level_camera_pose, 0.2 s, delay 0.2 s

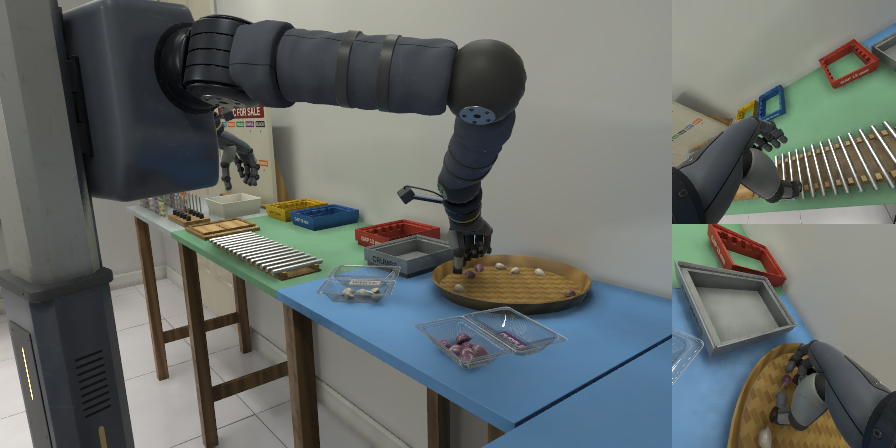R 234 331 995, 0 100 0, 40 0 92, 19, tips 16 23 106, 17 71 108, 6 44 74, -10 40 66, -21 39 59. L -245 167 1283, 0 100 0, -65 0 -76, 60, tips 15 -10 124, 21 -84 125, 4 -84 125, -12 -85 122, -27 -87 109. Camera 352, -1 22 98, 100 5 0
R558583499500600500540500592019t500500500i500500500m500500500r500500500l500500500 L439542571500600500435500424060t500500500i500500500m500500500r500500500l500500500

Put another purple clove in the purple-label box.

R561583500500600500512500599019m500500499r500500499l500500499
